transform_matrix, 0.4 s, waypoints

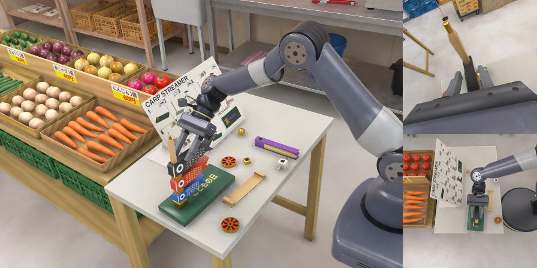R 628 174 207, 6 76 -64, 100 -9 -1, 40. Base. Camera -28 836 948, 53 -61 -59, -80 -60 -10
matrix: 0.064 0.996 0.062 0.628 0.639 -0.088 0.764 0.174 0.767 -0.009 -0.642 0.207; gripper: 0.040
base: 0.000 0.000 0.000

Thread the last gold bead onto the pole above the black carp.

matrix: 0.087 0.982 0.170 0.620 0.658 -0.185 0.730 0.099 0.748 0.048 -0.662 0.240; gripper: 0.045
